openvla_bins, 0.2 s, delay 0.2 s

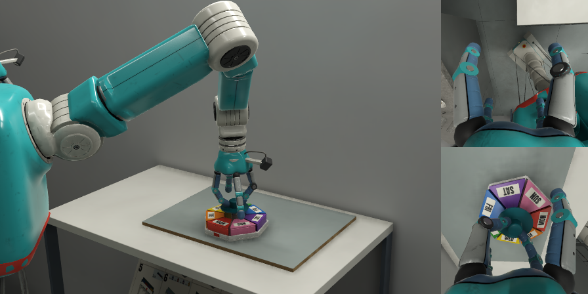R 32 124 1397, 4 95 31, -99 9 -14, 19, tips 0 -16 122, 75 0 122, 0 16 122, -78 0 121. L -520 -81 1400, 2 95 31, 99 -5 9, 126, tips 0 73 123, 73 0 123, 0 -73 123, -73 0 123. Base. Camera 621, -3 -95 -31

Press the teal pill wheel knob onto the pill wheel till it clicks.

128 132 130 128 128 128 10 128 128 128 128 128 128 128 128 128 128 128 128 128 128 128 128 128 128 255 128 128 128 128 128 128 128 128 128 128 128 128 128 128 128
